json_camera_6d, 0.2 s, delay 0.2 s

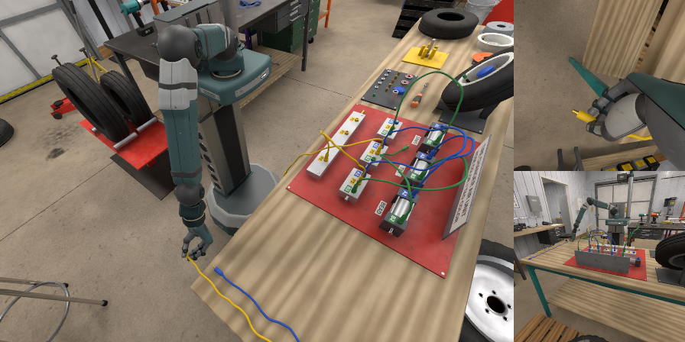R -218 268 738, -55 82 16, 76 42 50, 4, tips 14 35 124, 24 56 125, 6 52 126. Base. Camera 1570, -8 -62 -78
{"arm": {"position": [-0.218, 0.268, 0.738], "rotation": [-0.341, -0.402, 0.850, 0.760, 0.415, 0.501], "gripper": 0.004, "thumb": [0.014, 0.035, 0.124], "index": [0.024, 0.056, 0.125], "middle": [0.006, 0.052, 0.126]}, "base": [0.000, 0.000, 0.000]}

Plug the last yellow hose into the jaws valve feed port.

{"arm": {"position": [-0.231, 0.203, 0.663], "rotation": [-0.310, -0.407, 0.859, 0.767, 0.427, 0.479], "gripper": 0.000, "thumb": [0.018, 0.060, 0.114], "index": [0.021, 0.042, 0.120], "middle": [0.005, 0.039, 0.119]}, "base": [0.000, 0.000, 0.000]}
